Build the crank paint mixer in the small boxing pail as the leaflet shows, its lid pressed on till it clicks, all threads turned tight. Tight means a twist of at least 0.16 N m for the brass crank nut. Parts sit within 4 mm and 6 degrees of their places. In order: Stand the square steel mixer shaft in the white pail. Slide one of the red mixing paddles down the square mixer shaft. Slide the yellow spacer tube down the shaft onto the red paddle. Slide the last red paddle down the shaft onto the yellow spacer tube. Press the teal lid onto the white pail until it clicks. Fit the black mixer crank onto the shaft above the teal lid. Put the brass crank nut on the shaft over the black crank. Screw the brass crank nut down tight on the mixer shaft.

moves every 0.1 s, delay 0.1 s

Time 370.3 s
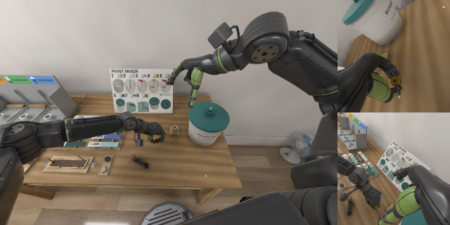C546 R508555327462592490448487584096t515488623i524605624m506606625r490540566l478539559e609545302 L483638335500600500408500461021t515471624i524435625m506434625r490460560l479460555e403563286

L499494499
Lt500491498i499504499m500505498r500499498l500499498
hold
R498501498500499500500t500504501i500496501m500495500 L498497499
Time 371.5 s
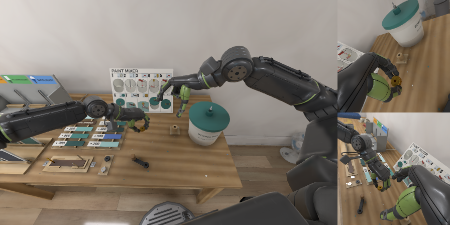C546 R498570325461588475427487567081t515499625i524595626m506596625r491540566l479539559e607554305 L464607334516599497421511440021t515471624i524435625m506435625r490457556l478458551e384550270

R486521497498490503500t500504500i500497500m500495500 L470457499492490494500t501487496
R486521497498489503500t500505500i500496500m500495500 L470456499493489494500
R487521497498489502500t500504500i500495500m500495500 L470457498493489494500
R487520496498490502500t500505500m500495500 L471457498494490493500t500492498i499504499m500506498
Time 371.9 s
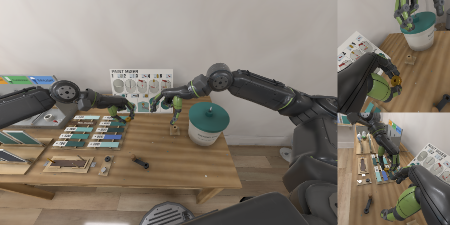C546 R492580324462586467419486556073t515504624i524591626m506591625r490540566l479539559e604559307 L453591333525596491431510428020t515470624i524435625m506434625r490457556l478458551e379546262

R486521496498490502500t500505500i500496500m500495500 L472458498496490493500e491488481
R486522497498489502500t500505500m500498500 L474461498497490494500
R486522497498488502500t501518499i500491500m500492499r500500498l500501498 L479469498498492495500
R486522497498488502500t500504500i500495500m500495500r499500500l500500501 L486478498498495497500
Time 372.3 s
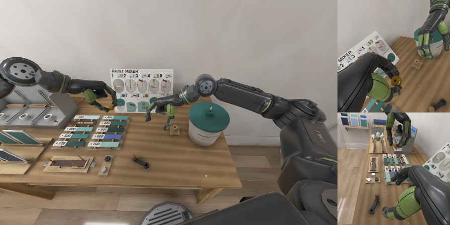C546 R486590323466584457410485540058t515512624i523585625m506585625r490540566l479539559e596568312 L441572333537592490445513417021t515471624i524435625m507434625r490457556l478458551e374541252

R485523497497488502500t500502500i500495500m500495500r500500501l500500501e480515509 L493488499499498499500
R485523497497488502500t499503500i500497500m500498500r500500501l500500501
R484525496497487502500t500516498i500492500m500493499r500501498l500501498
R482528496496486502500t500503500i500495500m500495500r500500499l501500500 L501499498500500500500
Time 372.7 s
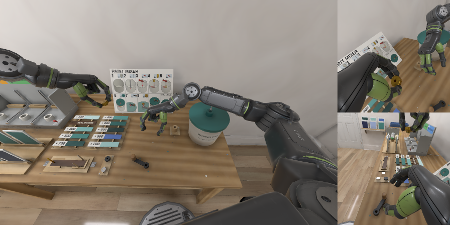C546 R480600321472581448405484526048t515517624i523580625m506579625r490540566l479539559e589573315 L439569332538592490447512416021t515471624i524435625m507434625r490457556l478458551e374540251

R478535496495483502500i500499500m500499500l500500501
R474541495495480502500t500494501i500499500m500499501r500500501
R471543494495479501500r500500501
R472541495495479501500
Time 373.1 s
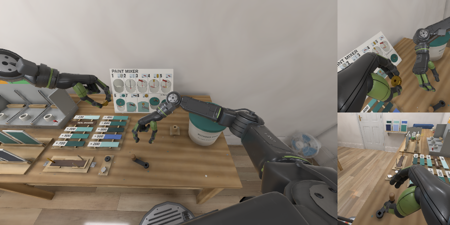C546 R470616319486575436402482500042t515519624i523576626m506576625r490540566l478539560e571585318 L439569332538592490447512416021t515471624i524435625m507434625r490457556l478458551e374540251

R481535496496485501500 L501499499
R491526496498492500500
R498513498500497500500
R501503500
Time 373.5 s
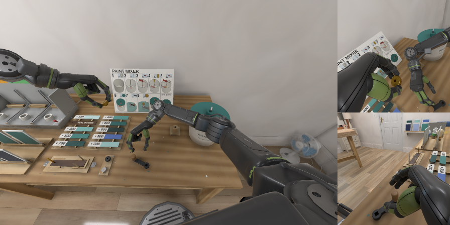C546 R463630317499571430404481481041t515519624i523575626m506575625r490540566l478539560e549591317 L439570332538592490447512416021t515471624i524435625m507434625r490457556l478458551e375540251

Lt501491498
hold
hold
hold
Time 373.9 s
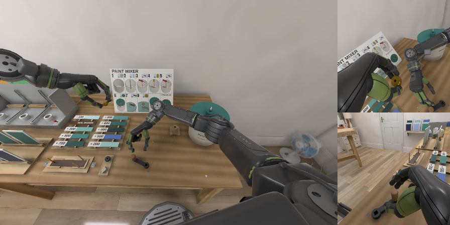C546 R463630317499572430404481481041t515519624i523575626m506574625r490540566l478539560e548592316 L439570332538592490447512416021t515471624i524435625m507435625r490457556l478458551e374540251

hold
R502499500 L502499499
hold
hold
hold
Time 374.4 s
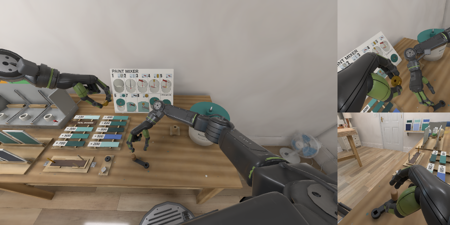C546 R463630317499572430404481481041t515519624i523575626m506574625r490540566l478539560e548591317 L439570332538592490447512416021t515471624i524435625m507435625r490457556l478458551e374540251

R494505496e492499500 L502499499
R486512493i500499500
R482516492
R483517492t500501500
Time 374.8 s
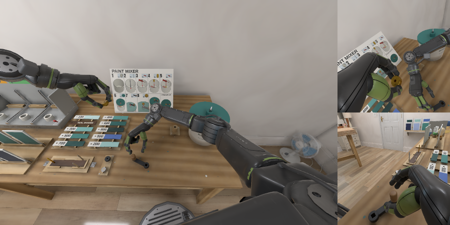C546 R457635315499572430404481481040t515519624i523574625m506574625r490540566l478539560e542592315 L439570332538592490447512416021t515471624i524435625m507435625r490457556l478458551e374540251

R489517494t500506499i500498499m500497499r500500499l501500499
R495517496t500503500i500497500m500497500r500500499l501500500
R499515498t500506499i500496499m500497499l500500499
R501512499t500499500i500499500m501499500r500500501l500499500
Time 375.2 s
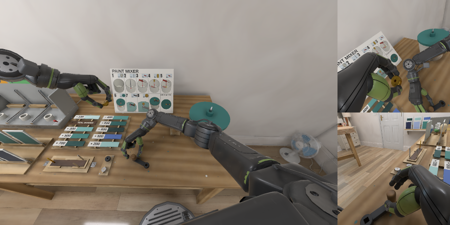C546 R454642314499572430404481481034t515523624i523572625m506572625r490540565l479539560e537595313 L439570332538592490447512416021t515471624i524435625m507435625r490457556l478458551e374540251

R502506499t500506499i500498500m500497499r500500499l500500499
Rt500498501i500501501m500500501r500500501l501500500
R501499499
R501499499t500502501i500495500m500496501r500500501l500500501
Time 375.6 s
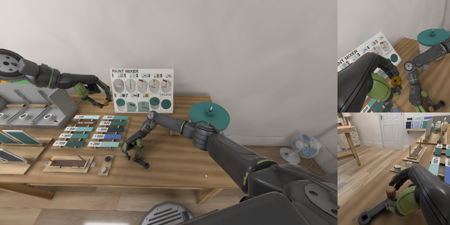C546 R454645314499572430404481481032t515524624i523571626m506571625r490540566l479539559e535596312 L439570332538592490447512416021t515471624i524435625m507435625r490457556l478458551e374540251

Rt500511500i500487500m500488500
Rt500505500i500495500m500496500
Rt501512497i499495499m500495498r500500499l500500499
Rt502525490i498489495m500491494r500500497l501500497
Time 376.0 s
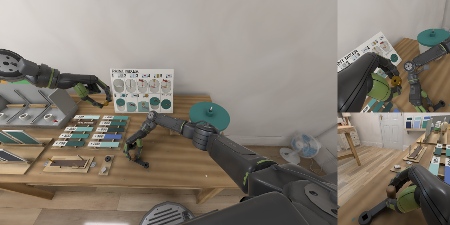C546 R454645314499572430404481481019t515530625i523564626m506564625r490540566l479539560e535596312 L439570332538592490447512416021t515471624i524435625m507435625r490457556l478458551e374540251

Rt504536482i497481492m499483491
R501496499t504535483i498480492m499483492r500500497
R501484499m499482492r500500497l501500497
R501472499
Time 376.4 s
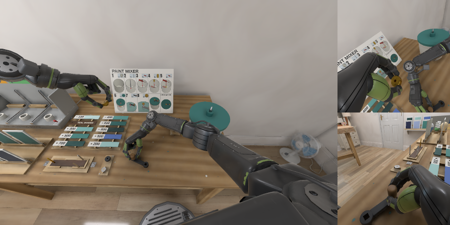C546 R454642314499572430404481481014t515534623i525563625m505563624r490540562l479539556e537595313 L439570332538592490447512416021t515471624i524435625m507435625r490457556l478458551e374540251

R502471499t505534483r500500497e511489509
R502475499i496482493m500483492r500500497l500500498e507489508
R501485499t505533484i496483493m500484493l500500498
R501494499
